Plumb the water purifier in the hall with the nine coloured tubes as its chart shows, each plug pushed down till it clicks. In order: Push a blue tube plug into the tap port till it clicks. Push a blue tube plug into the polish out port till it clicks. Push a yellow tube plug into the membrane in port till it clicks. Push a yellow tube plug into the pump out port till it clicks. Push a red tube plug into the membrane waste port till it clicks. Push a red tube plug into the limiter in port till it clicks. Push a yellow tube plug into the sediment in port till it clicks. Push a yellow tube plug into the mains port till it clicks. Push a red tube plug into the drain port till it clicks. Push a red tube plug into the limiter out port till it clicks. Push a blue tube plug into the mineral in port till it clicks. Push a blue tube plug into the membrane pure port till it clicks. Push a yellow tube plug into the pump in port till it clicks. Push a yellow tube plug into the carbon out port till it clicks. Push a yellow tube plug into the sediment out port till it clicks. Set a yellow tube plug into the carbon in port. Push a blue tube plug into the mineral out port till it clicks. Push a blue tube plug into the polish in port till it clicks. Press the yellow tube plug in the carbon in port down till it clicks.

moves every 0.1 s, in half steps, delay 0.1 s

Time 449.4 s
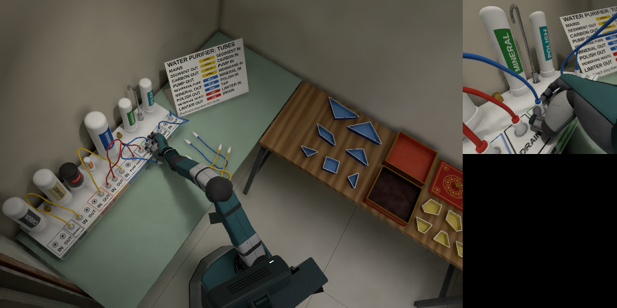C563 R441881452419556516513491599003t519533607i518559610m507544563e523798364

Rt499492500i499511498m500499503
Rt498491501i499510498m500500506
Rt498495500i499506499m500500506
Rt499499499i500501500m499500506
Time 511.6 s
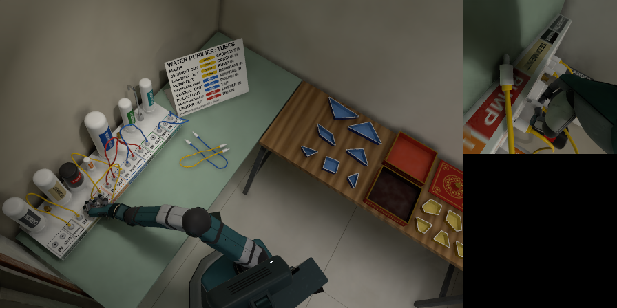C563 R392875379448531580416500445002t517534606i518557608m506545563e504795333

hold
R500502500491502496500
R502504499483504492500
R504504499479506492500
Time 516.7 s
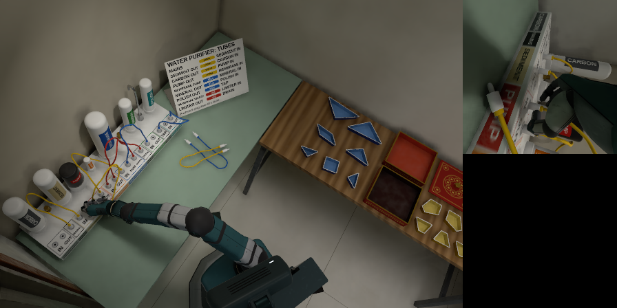C563 R394877376459558570411490456014t517527606i517567608m506543574e507792332

R511484480500498500500
R513482482500498500500
R515480481
R517478479498498499500
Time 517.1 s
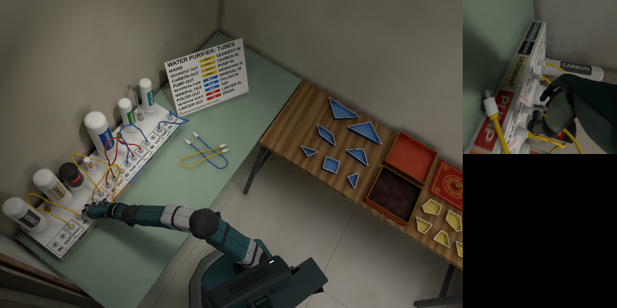C563 R396874372457558569412490454013t517527606i517567608m506543574e510789330

R517480480495500497500
R523488485495500495500
R520496490
R510498497498500499500
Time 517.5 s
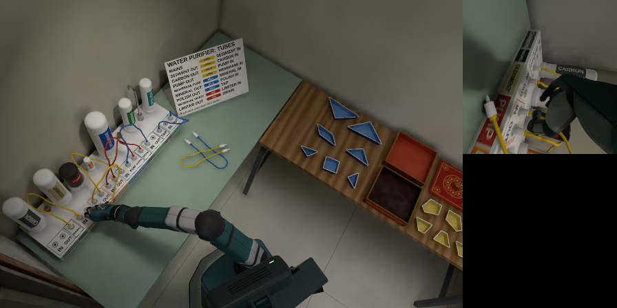C563 R401870368459561567412491454013t517527606i517567608m506543574e515785328

hold
hold
hold
R513500494495502495500t498489502i498512500
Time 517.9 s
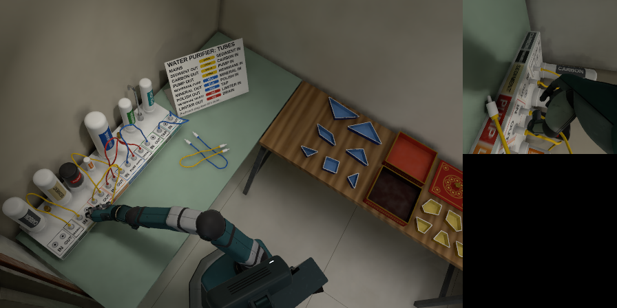C563 R401870368459562567411490455013t517527606i517567608m506543574e515785328

R526500490490504493500t498485510i498520514
R532498489485506490500t498481516i498519517
R531502491482508488500t500485515
R527502492482508487500t502490508i501503504
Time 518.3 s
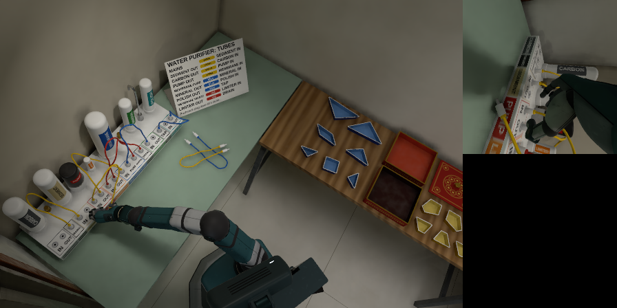C563 R407871366465569563409492458041t515510619i515588623m506543574e518782327

R525504493482510487500t501497502i500502501
R522508496484510486500t501499501
R521514500484510488500
R520522505484512488500t499499500
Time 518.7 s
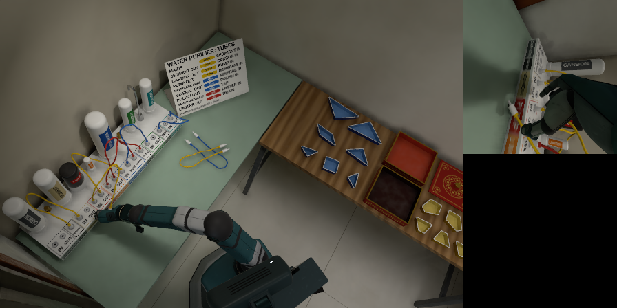C563 R413873364477581554406496467049t517503625i515591625m506543574e521781326

R519528509482514487500t498499500
R516532512482516487500
R512532513484514488500t499500500
R507520509491508492500
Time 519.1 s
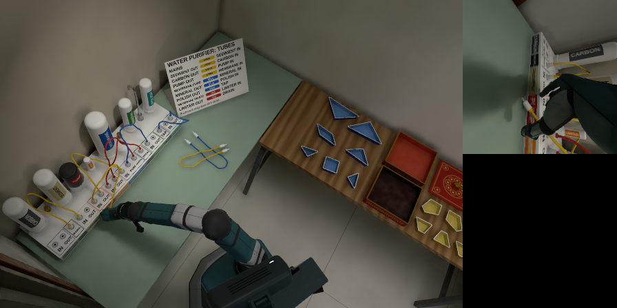C563 R416879366489588546403501476050t515503625i515591625m506543574e519782328

R503508503
R502500501
hold
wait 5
R499514504501502502500
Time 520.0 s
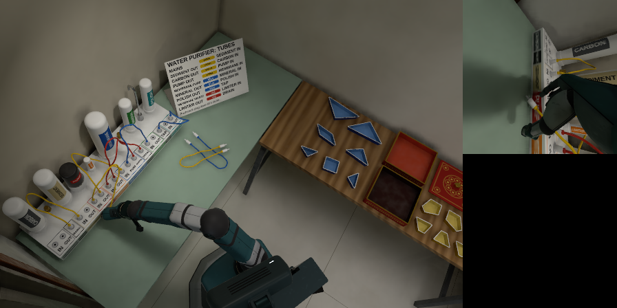C563 R417881367492589545402503478049t515503624i515591625m506543574e518783329

R498526507
R496532507
R498532507500502500500
R499532504
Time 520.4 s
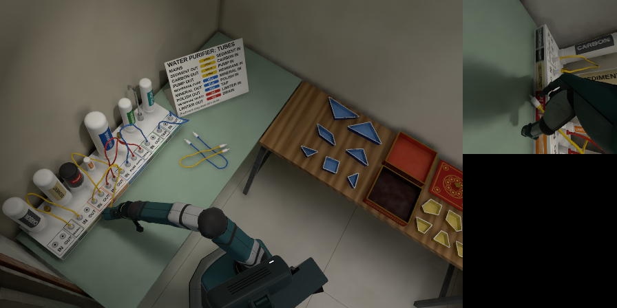C563 R417886368492589545402502479049t515503624i515591625m506543574e515785330

R501530502
R509518495
R520508490
R524500489
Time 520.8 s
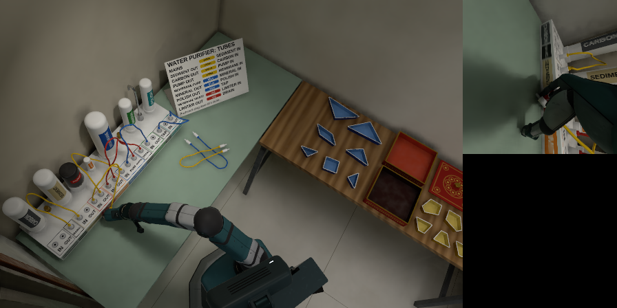C563 R418891368492589544402502479049t515503624i515591625m506543574e514786331

R524498489500500500500
R526500490
R528500490
R531500491
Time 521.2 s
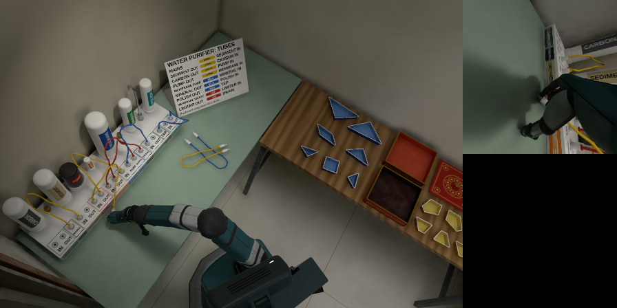C563 R422891365492589544402501479049t515503624i515591625m506543574e517784330

R527498492
R509480493
R488462495498500499500
R475454501486512496500
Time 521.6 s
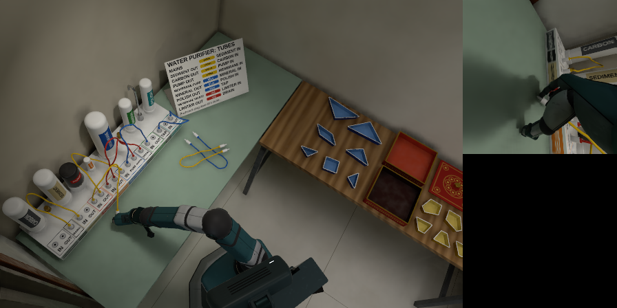C563 R427890364492589544402501479049t515503624i515591625m506543574e520781328

R467454509476526495500
R464454512469534492500
R468456511471532492500
R481472507482520495500
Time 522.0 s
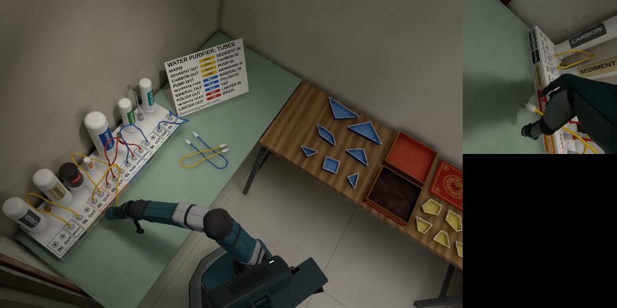C563 R421880364501595531400503494049t515503624i515591625m506543574e520782329

R493490504
hold
R500500500501500502500
hold
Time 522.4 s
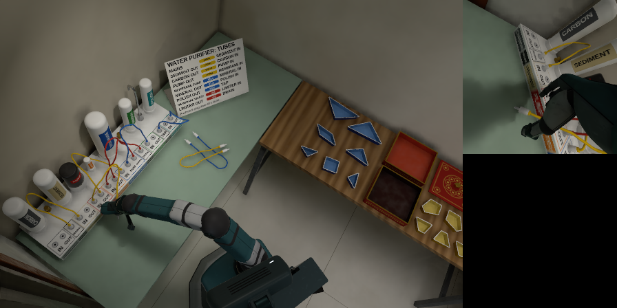C563 R419877365506597523400505503049t515503624i515591625m506543574e519783329

hold
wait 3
Rt501504496i501492490
Rt501510489i501488483
Rt500511483i501489484
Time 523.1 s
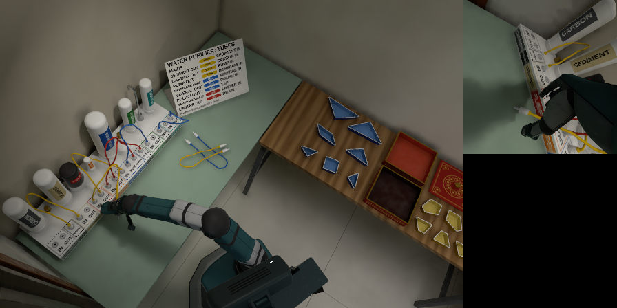C563 R419877365505597523400505503046t515504624i515588624m506543574e519783329

Rt500509486i501491491
Rt500509491i501490497
Rt501510497i501494499
Rt501505499i501495500
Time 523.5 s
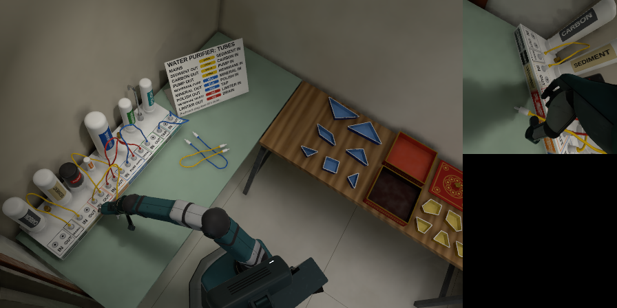C563 R419877365505597523400505503026t516517607i516573608m506543574e519783329

hold
R501502502502498499500
R501506502t500501500i500499500
R500510500t500501500
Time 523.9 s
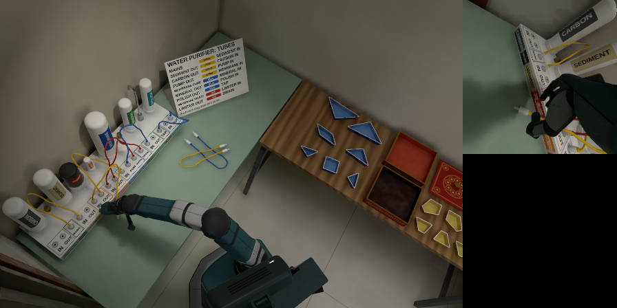C563 R419877365505597524400505502018t517523606i517568608m506543574e518783329

R500512500t500503500
R499514502502498501500t500501499i500498499
R499518504t500502500i499500500
R501520504502498499500i500498499
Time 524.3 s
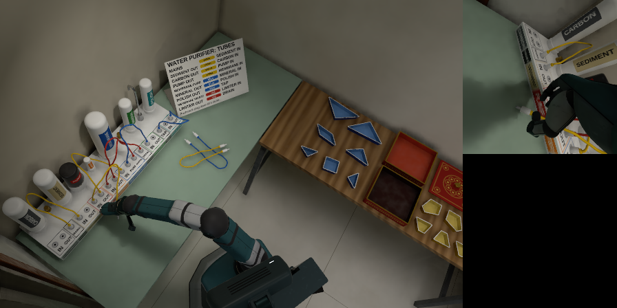C563 R418879365505597524400505502016t517525606i517568608m506543574e518783330

R501520504502498499500i500501500
R499518504502498501500
R499518504
R500518506
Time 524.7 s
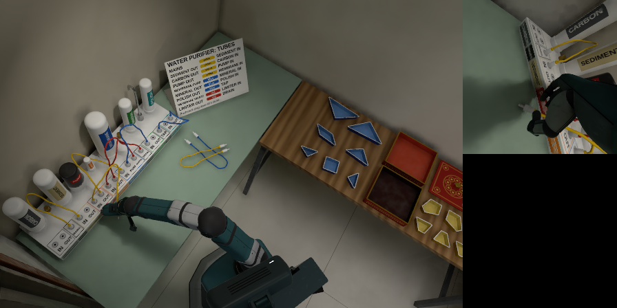C563 R418883366504597526400504500014t517526606i517568607m506543574e516785331

R500518506502500499500
R500518506
R499516504
R498516507
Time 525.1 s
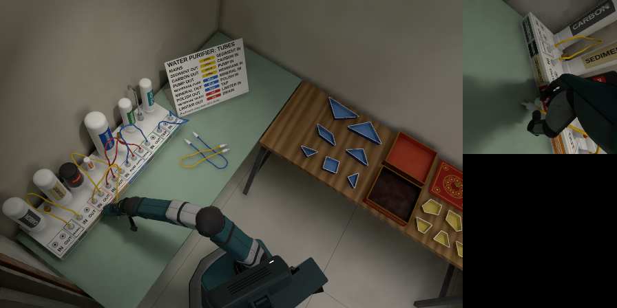C563 R418887368504596527400505500014t517526606i517568607m506543574e514786332

R498516507
R500516506
R500514506500502500500
R500512506
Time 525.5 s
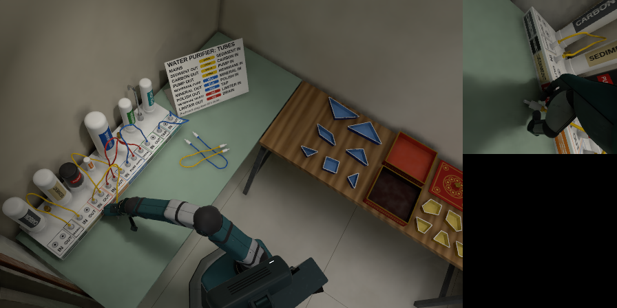C563 R418891369504596527400504500014t517526606i517568607m506543574e513788332

hold
hold
Ri499501501
Rt501505500i500496501
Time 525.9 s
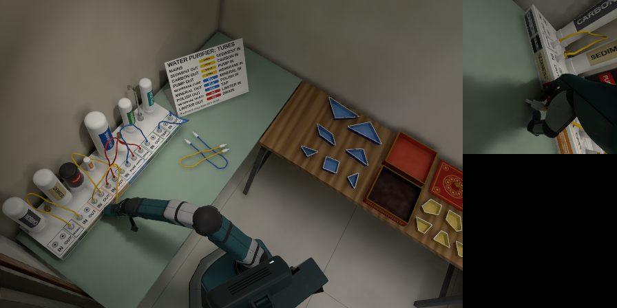C563 R418892369504596527400504501014t517526606i517567607m506543574e512788333

hold
Ri501495500
Rt500502500i501494500
Ri501495500
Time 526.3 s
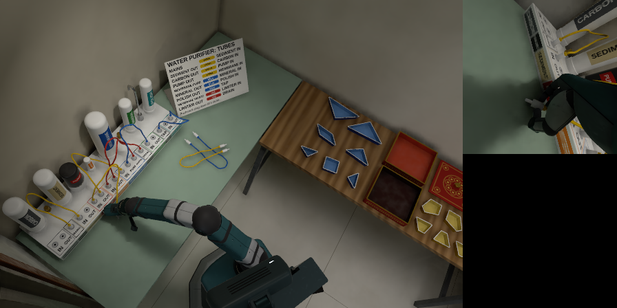C563 R418892369504596527400504501007t518531606i518563608m506543574e512788333

Rt500501500i501495500
Rt500502500i500494500
Rt500501499i500497498
Rt501508496i501492495m500500498
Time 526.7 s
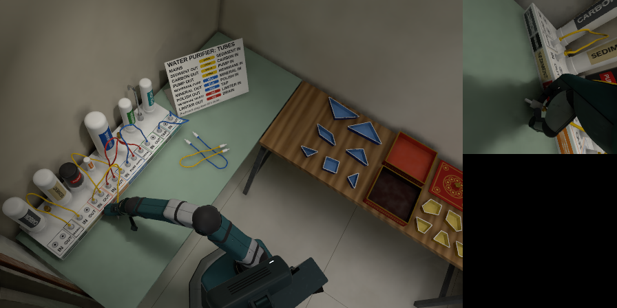C563 R418892369505596526400505501004t518532607i518558609m506543574e512788333

Rt502515492i503487491m500500497
Rt502516491i503486491m500500497
Rt502517491i503485491m500500497
Rm500500497
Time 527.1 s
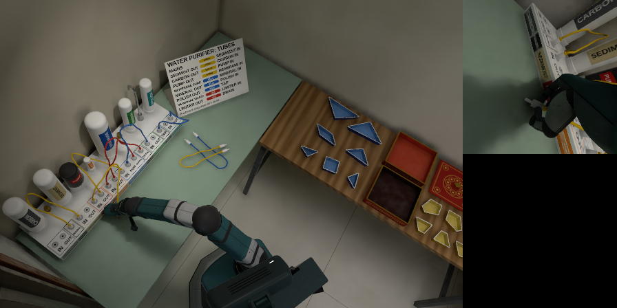C563 R418892369505596526400505501002t518534605i519557607m506543571e512788333

Ri503484491m500500497
Rm500500497
hold
R500494500m500500497
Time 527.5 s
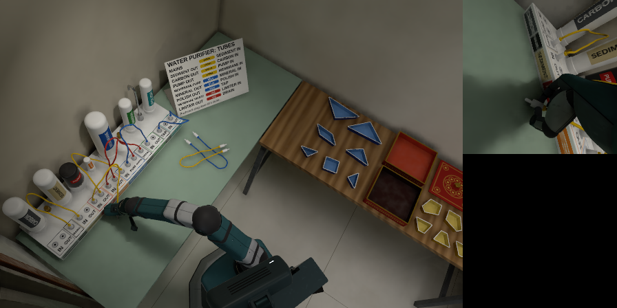C563 R418892369505596527400505501001t518534606i519557608m506543567e512788333

R500486500
R503470497502498501500
R508458491503496503500m500501498
R523458477510488505500
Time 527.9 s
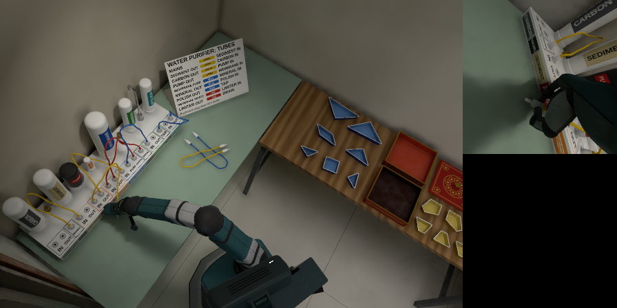C563 R418888369504596527400504500001t518534606i519557608m506543565e513787332

R535464461515480508500
R538466450520476511500
R536468446520474511500
R531468447520474511500
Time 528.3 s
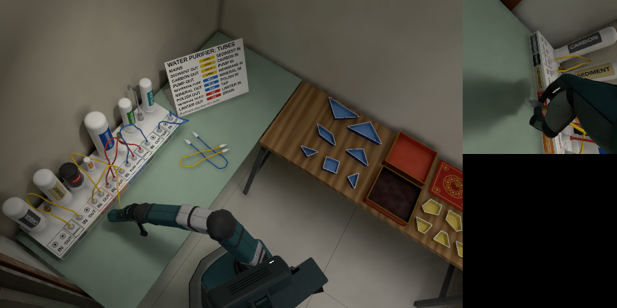C563 R425880361492592538401498486002t518534606i519557608m506544563e523780327

R522464446517476510500
R516464446517478510500
R513464442515476510500
R506464440515476508500
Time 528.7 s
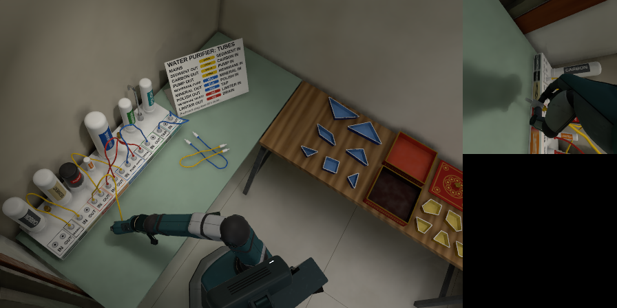C563 R429872350477585548406493467002t518534606i519557608m506544563e534774321

R499466440515476508500
R490472443515476510500
R482476443516478512500
R469478444516478512500
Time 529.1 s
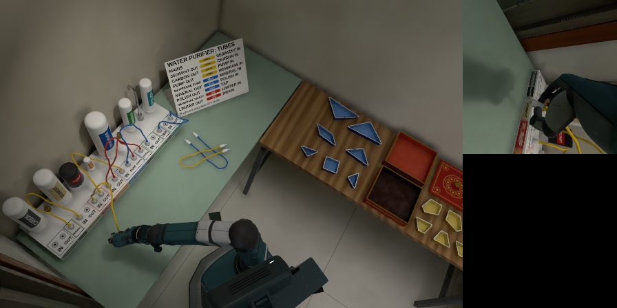C563 R427865338463577553413492451002t518534606i519557608m506544563e540772317

R459478445516478512500
R452482447516478514500
R449488454516480514500
R451492466518484513500
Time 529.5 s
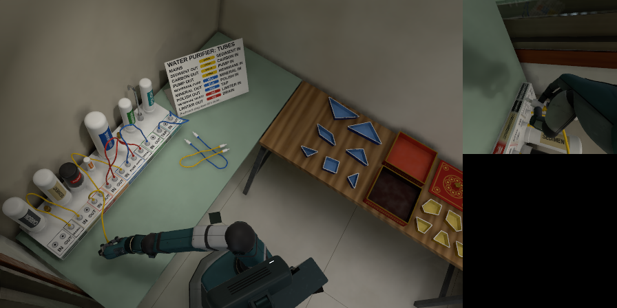C563 R418860327448566554423492437002t518534606i519557608m506544563e537773315

R450498477518486513500
R442504487519488515500
R435506498520490517500
R431508505519494515500
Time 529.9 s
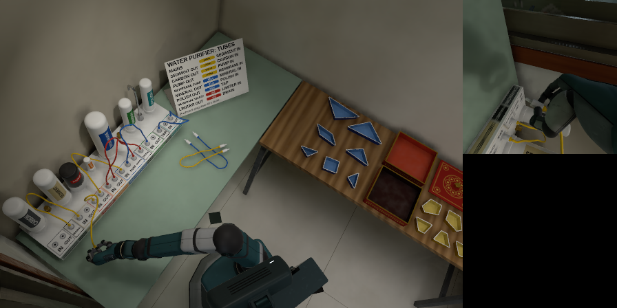C563 R405860324437552557430494429002t518534606i519557608m506544563e529776314

R429510512516496514500
R431510520514498513500
R432512524513500509500
R433514528510500507500
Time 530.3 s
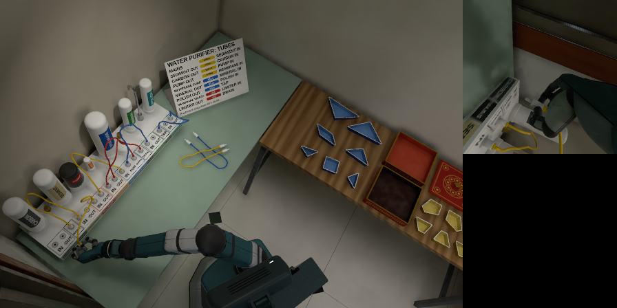C563 R390861328431539561433496426002t518534606i519557608m506544563e516783315

R434518529509502508500
R437520528508502506500
R444520529505502505500
R448522528503504503500
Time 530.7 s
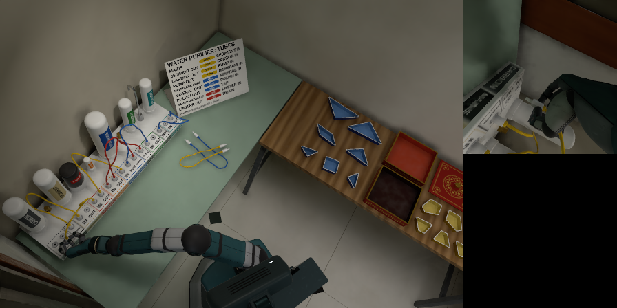C563 R376865334430532564432498427002t518534606i519557608m506544563e504792317

R454524528
R465526523500502500500
R475526515500502500500
R488518508
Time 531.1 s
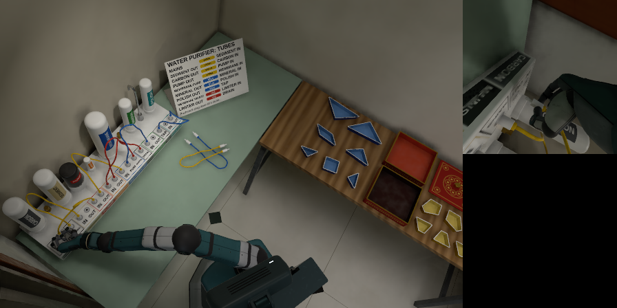C563 R367870339431531565431498428002t518534606i519557608m506544563e496801320

R497508503
hold
hold
hold
hold
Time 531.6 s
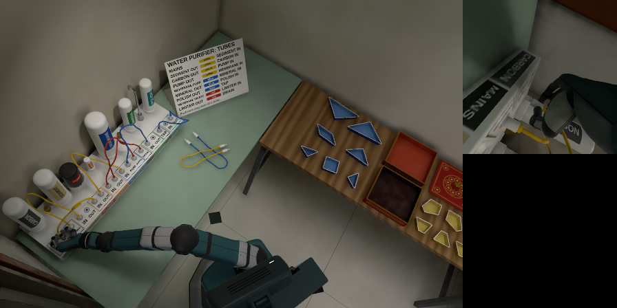C563 R366872340431531566430498428002t518534606i519557608m506544563e494803320

R500498500
hold
hold
hold
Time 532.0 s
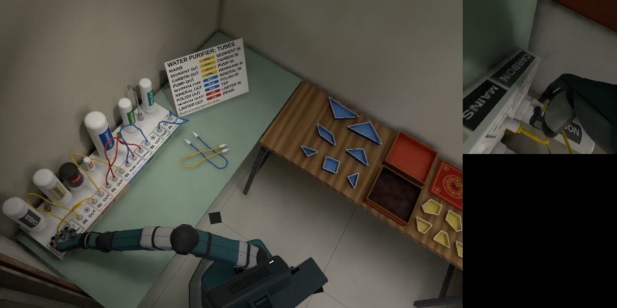C563 R366872340431531566430498428002t518534606i519557608m506544563e494803320

R500500500
hold
hold
hold
hold
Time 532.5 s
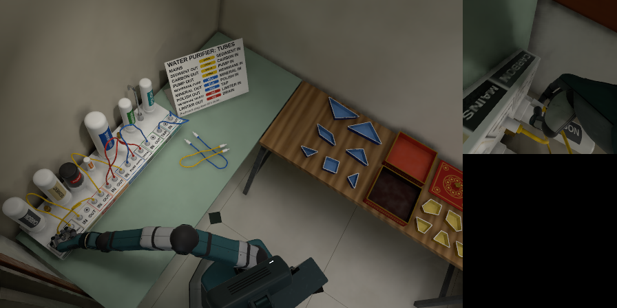C563 R366872340431531566430498428002t519534606i519557608m506544563e494803320

hold
Rt500515491i503484489m500501499
hold
hold
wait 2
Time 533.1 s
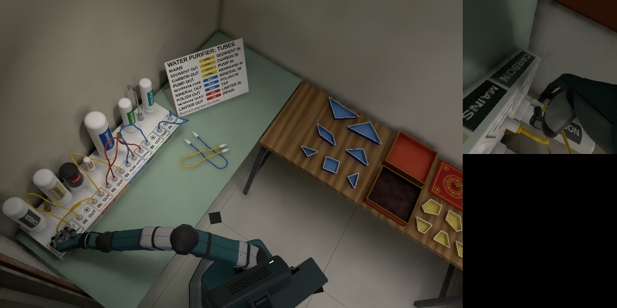C563 R366872340431531566430498428002t518534606i519557608m506545562e494803320

hold
hold
hold
hold
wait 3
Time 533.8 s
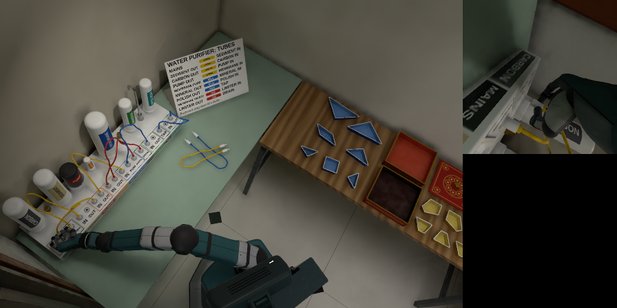C563 R366872340431531566430498428002t518534606i519557608m506545562e494803320

hold
hold
hold
hold
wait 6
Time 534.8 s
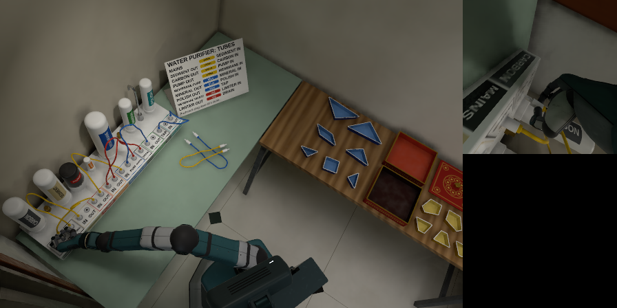C563 R366872340431531566430498428002t518534606i519557608m506545562e494803320

hold
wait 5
Rt502515492
hold
hold
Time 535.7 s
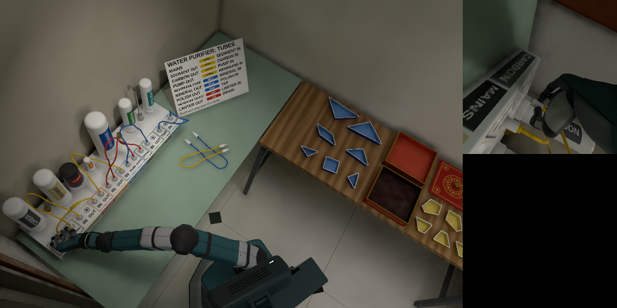C563 R366872340431531566430498428002t518534606i519557608m506545562e494803320

hold
hold
hold
hold
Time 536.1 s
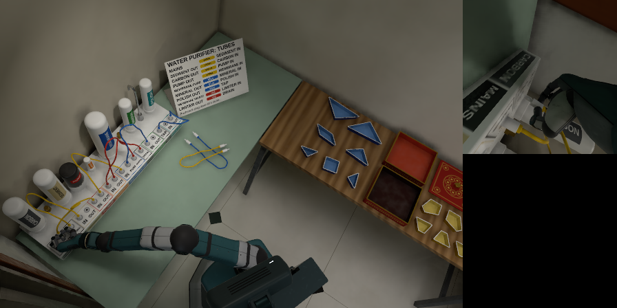C563 R366872340431531566430498428002t518534606i519557608m506545562e494803320

hold
hold
hold
hold
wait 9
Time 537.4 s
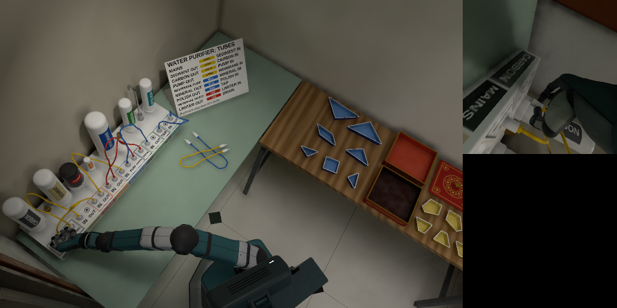C563 R366872340431531566430498428002t518534606i519557608m506545562e494803320

hold
hold
hold
hold
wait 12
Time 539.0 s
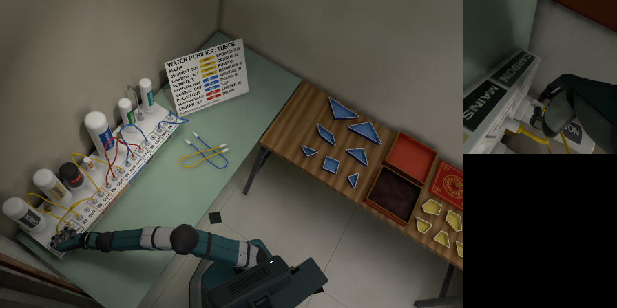C563 R366872340431531566430498428002t518534606i519557608m506545562e494803320

hold
hold
hold
hold
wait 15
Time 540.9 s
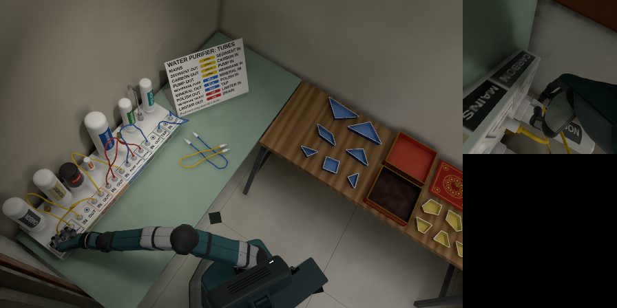C563 R366872340431531566430498428002t518534606i519557608m506545562e494803320

hold
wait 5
R499506502
R497510505
R497510505
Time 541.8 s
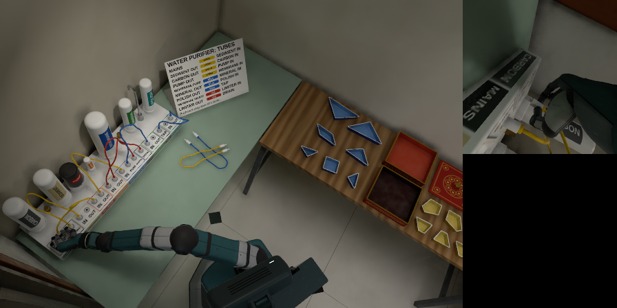C563 R366873340431531566430498428002t518534606i519557608m506545562e494804320

R499506502500500500500
hold
hold
R500500500
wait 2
